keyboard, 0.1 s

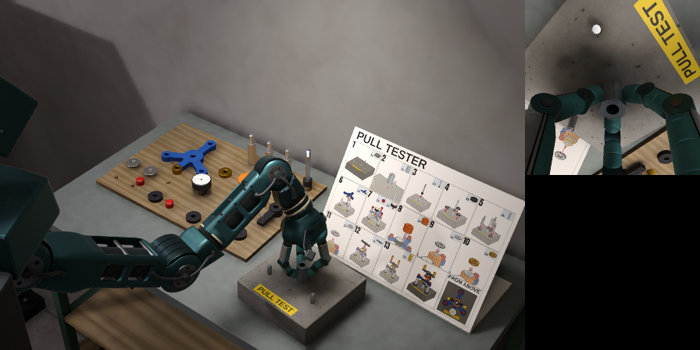R 74 1178 1214, 0 100 1, -91 -1 42, 23, tips 0 -20 153, 18 10 153, -17 10 154. Base. Camera 1271, -1 61 79, 100 1 0

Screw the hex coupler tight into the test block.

> e5 x15 index -1 -1 -1
